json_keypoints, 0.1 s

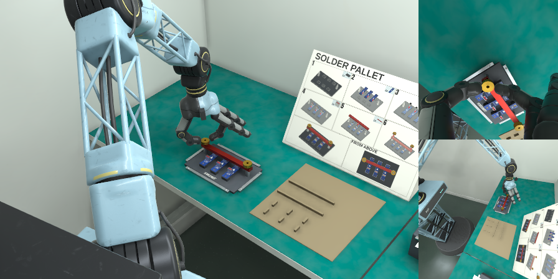R 739 299 53, 4 -6 -100, 67 -74 7, 23, tips 0 -24 158, 30 125 157, 0 22 160, -30 125 157. Camera -319 -404 1022, 67 43 -61, 50 -86 -6
{"arm": {"points": [734.4, 305.9, 172.2, 724.5, 315.1, 51.1, 753.3, 283.1, 54.0], "thumb": [0.0, -24.4, 157.6], "index": [30.3, 124.5, 157.1], "middle": [0.0, 22.0, 160.4], "ring": [-30.3, 124.7, 157.0]}}

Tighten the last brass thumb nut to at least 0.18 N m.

{"arm": {"points": [732.9, 303.2, 173.1, 719.2, 308.1, 52.0, 759.0, 291.1, 54.6], "thumb": [0.0, -24.2, 157.6], "index": [30.3, 124.4, 157.2], "middle": [0.0, 22.5, 160.3], "ring": [-30.3, 124.5, 157.3]}}
